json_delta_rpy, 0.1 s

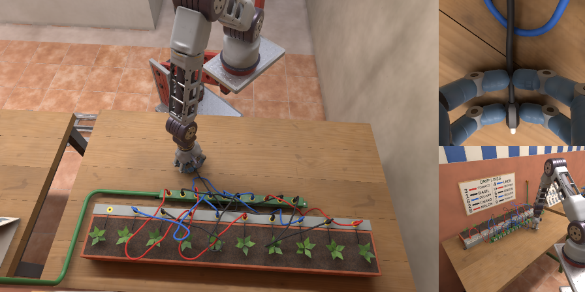R 436 -468 0, 9 -2 -100, -21 -98 0, 1, tips 18 -9 132, 18 8 132, -18 14 131, -18 -14 131. Base. Camera 810 -717 939, -33 36 -87, 72 69 1

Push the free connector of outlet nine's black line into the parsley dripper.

{"arm": {"grip": 0.00, "thumb": {"thumb_x": 0.0, "thumb_y": 7.1, "thumb_z": -5.9}, "index": {"index_x": 0.0, "index_y": -9.9, "index_z": -8.9}, "middle": {"middle_x": 0.0, "middle_y": -10.0, "middle_z": -8.0}, "ring": {"ring_x": 0.0, "ring_y": 10.0, "ring_z": -8.0}}}
